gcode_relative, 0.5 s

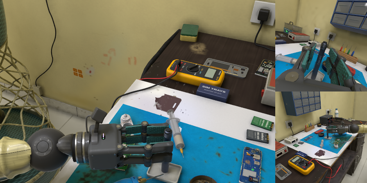R 931 -248 106, 86 50 0, 50 -86 0, 40. Camera 1072 -665 570, -34 72 -60, 91 42 0

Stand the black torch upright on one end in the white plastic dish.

G91 G1 X-42.5 Y-24.7 Z26.2 A0.0 B0.0 C0.0 S67.8
